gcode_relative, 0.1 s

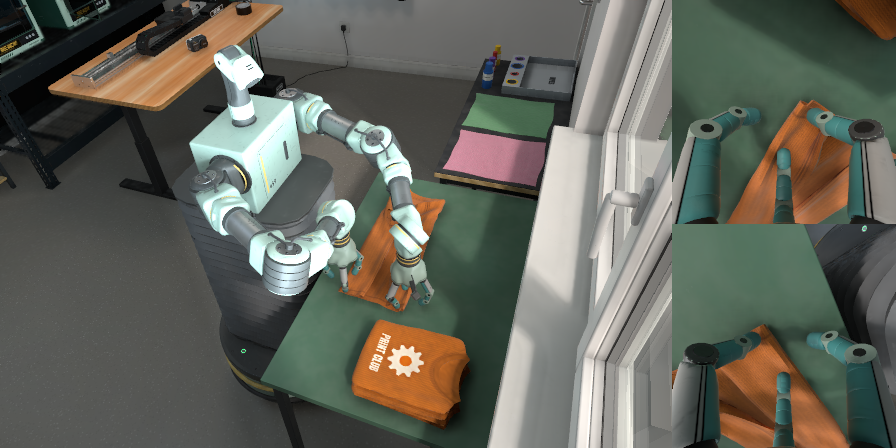R 347 -137 17, 0 0 -100, -49 87 0, 59, tips 0 -38 146, 32 19 147, -32 18 146. L 537 -142 18, 0 0 -100, -51 -86 0, 59, tips 0 38 146, 33 -19 146, -32 -19 146. Base. Camera 788 -958 1094, -35 64 -68, 91 40 -9

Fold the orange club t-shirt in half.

T1 G91 G1 X0.6 Y0.7 Z-0.9 A0.0 B0.0 C0.0 S56.8
T1 M100 (thumb) 0.0 1.8 -0.1
T1 M100 (index) -3.0 -2.6 -0.9
T1 M100 (middle) 2.3 -1.6 -0.7
T2 G91 G1 X-0.7 Y0.9 Z-0.9 A0.0 B0.0 C0.0 S57.6
T2 M100 (thumb) 0.0 -1.6 -0.6
T2 M100 (index) -2.1 1.5 -0.5
T2 M100 (middle) 2.6 1.2 -0.7
